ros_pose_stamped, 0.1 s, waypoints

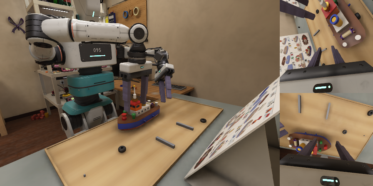R 528 -86 961, -10 0 -100, 4 -100 -1, 84. L 543 115 935, 43 -49 -76, -76 26 -60, 44. Base. Camera 890 -449 1161, -65 70 -29, 74 67 -3
right_pose: {position: {x: 0.5282, y: -0.0859, z: 0.9611}, orientation: {x: -0.999, y: -0.019, z: 0.048, w: 0.002}}
right_gripper: {position: 0.0841}
left_pose: {position: {x: 0.5434, y: 0.1153, z: 0.9352}, orientation: {x: -0.502, y: 0.791, z: -0.346, w: 0.053}}
left_gripper: {position: 0.0439}
base: {forward: 0.0000, left: 0.0000, turn_left: 0.000}

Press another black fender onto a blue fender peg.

right_pose: {position: {x: 0.5282, y: -0.0862, z: 0.9608}, orientation: {x: -0.999, y: -0.018, z: 0.051, w: -0.002}}
left_pose: {position: {x: 0.6095, y: 0.1451, z: 0.9120}, orientation: {x: -0.637, y: 0.632, z: -0.433, w: -0.090}}
base: {forward: 0.0003, left: 0.0000, turn_left: 0.000}
